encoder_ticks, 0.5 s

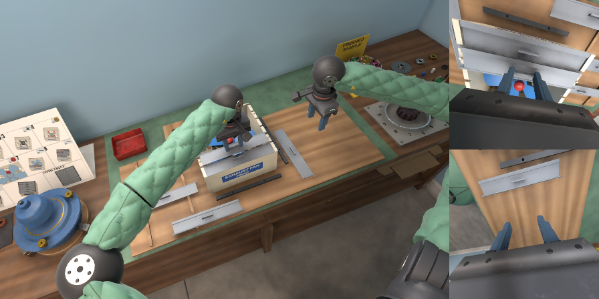R joints -9 86 29 125 -82 109 -27, 516 -552 152, 0 0 -100, 88 -47 0, 54. L joints 104 -1 -90 85 -77 90 -124, 679 -304 154, 0 0 -100, 49 87 0, 39. Torso joints 458. Base. Camera 289 65 879, 45 -38 -81, -75 -65 -11
1945,3024,2380,3467,1110,3285,1737,54,3227,2038,1021,3013,1171,3075,638,39,458,0,0,2048

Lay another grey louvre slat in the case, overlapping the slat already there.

1945,3025,2380,3467,1110,3285,1736,54,3219,2039,1015,3016,1164,3068,640,30,458,0,0,2048
